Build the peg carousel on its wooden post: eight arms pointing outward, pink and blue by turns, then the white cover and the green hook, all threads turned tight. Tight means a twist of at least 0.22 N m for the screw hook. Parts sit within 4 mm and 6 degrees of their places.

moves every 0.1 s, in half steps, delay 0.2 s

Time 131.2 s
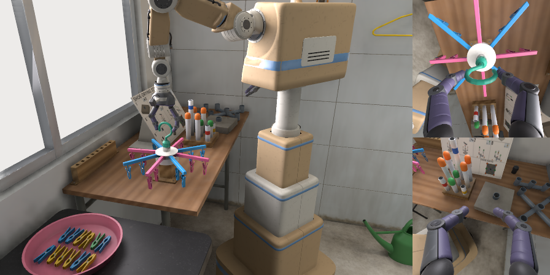C522 R555602661423564504506500600046t500468646i500531647e665560671 L459605536501600500410501543057t500537645i500463646e467485512

L502500501502606501500t500490498i500516497
L502498501502586501500t500501500i500499500
L504498502502554501500t500503500i500498500
L502498501502512501500t500505500i500496500
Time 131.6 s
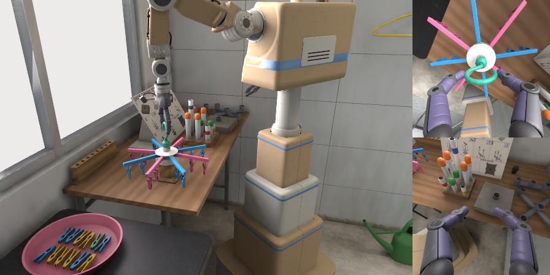C522 R555602661423564504506500600046t500468646i500531647e665559671 L459605536501600499470501595059t500537645i500462646e466483515

L503498499501456503500t500507500i500495500
L503498499499408502500t500505500i500495500
L505498498500384500500i500498500
L503496499500382500500e501504492
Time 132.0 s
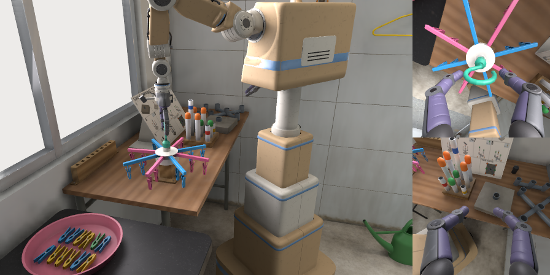C522 R555602661423564504506500600046t500468646i500531647e665559671 L459605536500600500463500593070t500544646i500457646e466483515

L503496499502380501500
L503496499500380500500
L504498500500380500500
L503498499499380502500
